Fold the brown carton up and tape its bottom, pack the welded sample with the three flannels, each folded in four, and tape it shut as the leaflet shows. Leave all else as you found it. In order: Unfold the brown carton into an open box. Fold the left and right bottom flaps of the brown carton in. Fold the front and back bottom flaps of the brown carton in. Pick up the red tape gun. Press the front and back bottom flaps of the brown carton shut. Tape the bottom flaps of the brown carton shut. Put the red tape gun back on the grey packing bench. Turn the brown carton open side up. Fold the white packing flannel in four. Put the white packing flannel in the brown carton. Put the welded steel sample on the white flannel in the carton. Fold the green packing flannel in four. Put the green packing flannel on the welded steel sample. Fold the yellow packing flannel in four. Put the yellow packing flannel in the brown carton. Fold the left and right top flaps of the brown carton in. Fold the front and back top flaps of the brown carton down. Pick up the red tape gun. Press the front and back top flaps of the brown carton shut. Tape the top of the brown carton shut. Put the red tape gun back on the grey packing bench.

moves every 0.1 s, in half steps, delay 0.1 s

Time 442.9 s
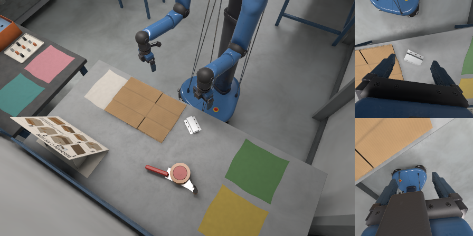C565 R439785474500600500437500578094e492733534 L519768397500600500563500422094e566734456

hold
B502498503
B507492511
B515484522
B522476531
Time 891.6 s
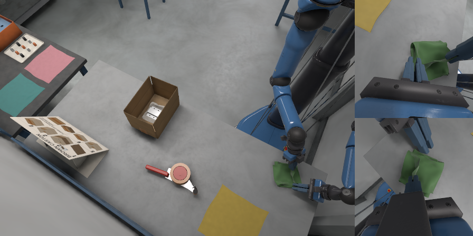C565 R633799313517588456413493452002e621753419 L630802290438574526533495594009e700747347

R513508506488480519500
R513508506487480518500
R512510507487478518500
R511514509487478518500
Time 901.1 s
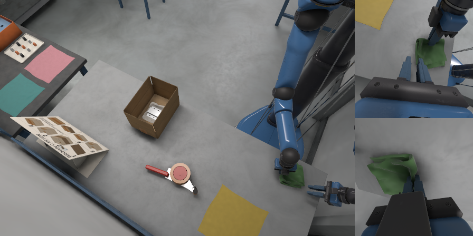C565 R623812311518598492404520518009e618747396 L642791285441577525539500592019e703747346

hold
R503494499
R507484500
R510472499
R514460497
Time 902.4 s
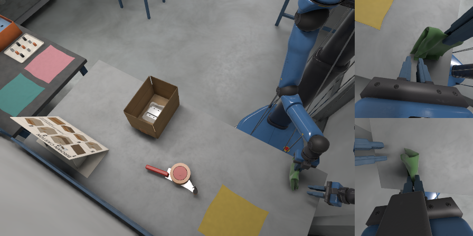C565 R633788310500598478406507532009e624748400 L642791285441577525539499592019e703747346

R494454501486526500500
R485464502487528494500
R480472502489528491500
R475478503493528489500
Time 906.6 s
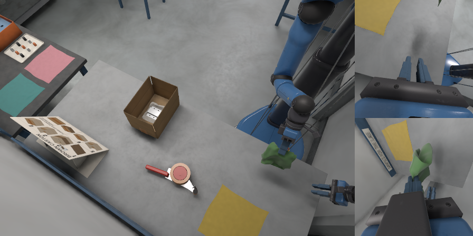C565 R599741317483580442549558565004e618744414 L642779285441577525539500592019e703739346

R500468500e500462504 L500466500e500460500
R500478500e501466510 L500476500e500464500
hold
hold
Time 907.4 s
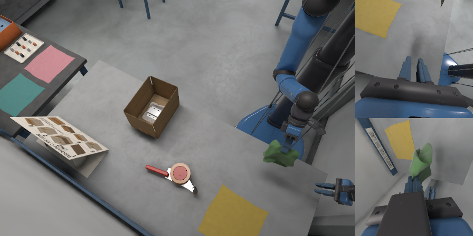C565 R599735317483580442549558565004e618735415 L642773285441577525539499592019e703730346

hold
hold
hold
hold
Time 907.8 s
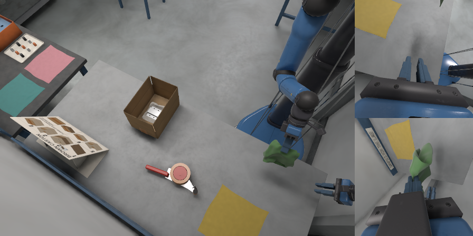C565 R599735317483580442549558565004e618735415 L642773285441577525539500592019e703730346

hold
hold
hold
hold
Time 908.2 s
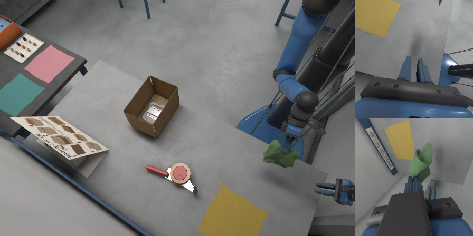C565 R599735317483580442549558565004e618735415 L642773285441577525539499592019e703730346

hold
hold
hold
hold
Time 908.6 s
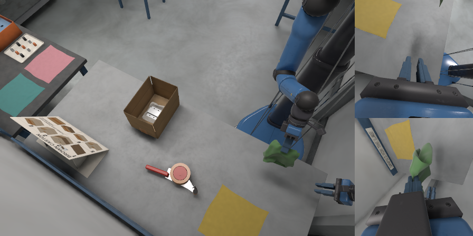C565 R599735317483580442549558565004e618735415 L642773285441577525539500592019e703730346

hold
hold
hold
R498484499
R498468496
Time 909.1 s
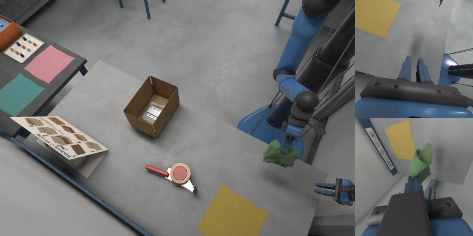C565 R599735317483580442549558565004e618735415 L642773285441577525539500592019e703730346

R498464496
R499468497
R499480497
R500492500
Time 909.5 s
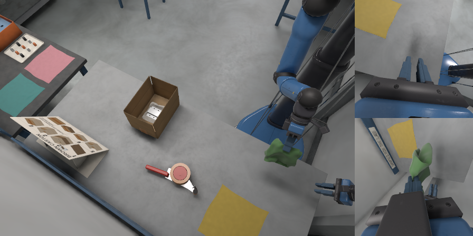C565 R598729316483580442549558565004e617734410 L642773285441577525539500592019e703730346

hold
hold
hold
hold
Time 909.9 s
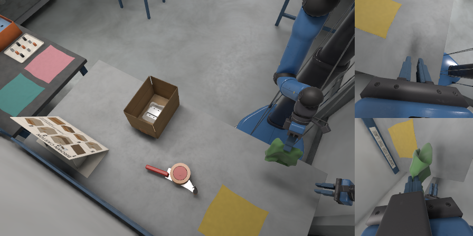C565 R598727316483580442549558565004e617733409 L642773285441577525539500592019e703730346

B500496500
B501491500
B502485500
B502479500
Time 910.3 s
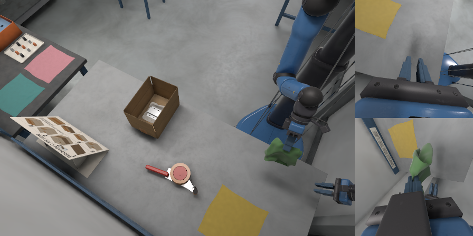C565 R598727316483580442549558565004e615733410 L641773285441577525539499592019e701730346

B502473500
B502469501
B503464501
B504459500
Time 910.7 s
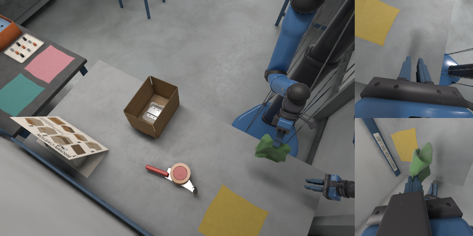C565 R587727321483580442549558565004e605733414 L630773290441577525539499592019e691730351

B504455500
B504451501
B505447501
B505443500
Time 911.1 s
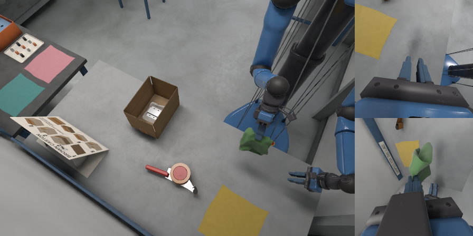C565 R569727329483580442549558566004e587733423 L613773298441577525538499592019e673730360

B505440500
B505438501
B506436501
B506434500
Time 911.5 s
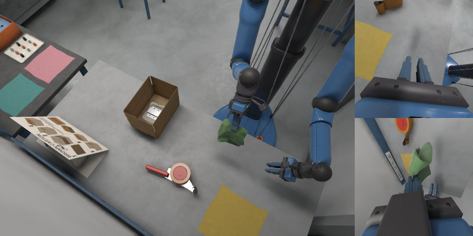C565 R545727341484580442549558566004e563733434 L589773310441577525538500592019e649730371

B506434500
B506433501
B506433501
B506433501
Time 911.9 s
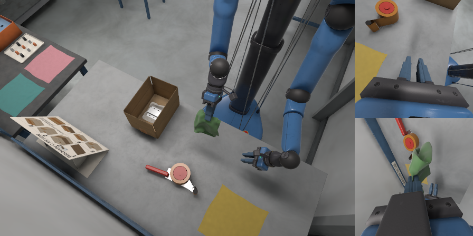C565 R517727353484580442549558566004e535733446 L561773322441577525538499592019e622730383

B505434501
B505436500
B505438500
B506440501
